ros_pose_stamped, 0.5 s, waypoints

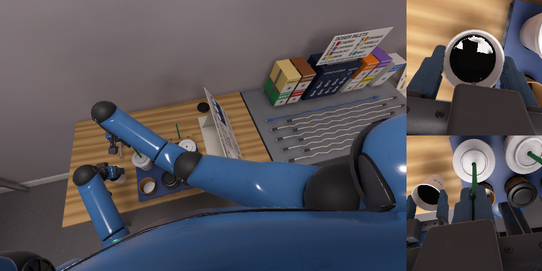R 503 198 285, 4 0 -100, 0 -100 0, 6. L 444 324 153, 35 0 -94, 0 -100 0, 70. Base. Head -14 60. Camera 95 -16 950, 48 -12 -87, -25 -97 0
right_pose: {position: {x: 0.5028, y: 0.1982, z: 0.2853}, orientation: {x: 1.000, y: 0.000, z: 0.021, w: 0.000}}
right_gripper: {position: 0.0064}
left_pose: {position: {x: 0.4440, y: 0.3242, z: 0.1532}, orientation: {x: 0.984, y: 0.001, z: 0.176, w: 0.000}}
left_gripper: {position: 0.0705}
base: {forward: 0.0000, left: 0.0000, turn_left: 0.000}
head: {pan: -0.248, tilt: 1.050}

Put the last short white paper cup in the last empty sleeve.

right_pose: {position: {x: 0.5036, y: 0.1995, z: 0.2494}, orientation: {x: 1.000, y: 0.000, z: 0.020, w: 0.001}}
right_gripper: {position: 0.0000}
left_pose: {position: {x: 0.4440, y: 0.3242, z: 0.1538}, orientation: {x: 0.984, y: 0.001, z: 0.176, w: 0.000}}
left_gripper: {position: 0.0690}
base: {forward: -0.0001, left: -0.0001, turn_left: 0.000}
